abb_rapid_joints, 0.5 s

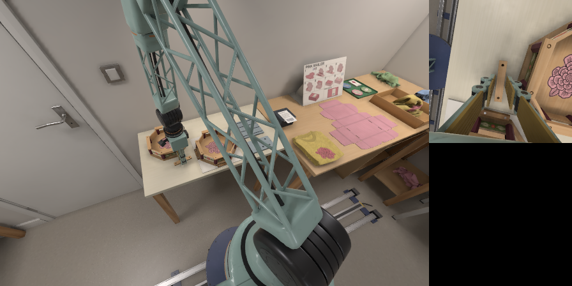R joints -17 46 128 -1 6 -80, 598 175 25, 0 0 -100, 99 14 0, 28. Torso joints 163. Camera 51 183 807, 59 -23 -78, -36 -93 0
MoveAbsJ [-17.2,46.4,127.8,-0.9,5.7,-79.7], vmax, fine, tool0;
g_MoveTo 28.1;
Set_torso [162.9];

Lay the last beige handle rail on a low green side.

MoveAbsJ [-17.2,46.4,127.8,-0.8,5.6,-79.8], vmax, fine, tool0;
g_MoveTo 0.1;
